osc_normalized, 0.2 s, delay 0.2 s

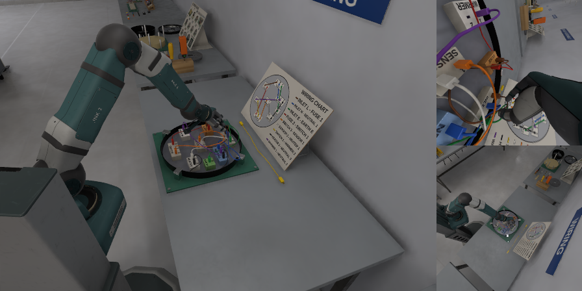R 569 -371 105, 9 -66 -75, 99 12 1, 10, tips 15 29 124, 15 65 125, 6 43 74. Base. Camera -340 -405 766, 76 5 -65, 6 -100 0

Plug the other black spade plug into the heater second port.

[0.006, -0.037, -0.052, -0.001, 0.008, -0.008, 0.89, -0.002, 0.007, 0.000, 0.000, 0.000, 0.000, 0.000, 0.000, 0.000, 0.000, 0.000, 0.000]
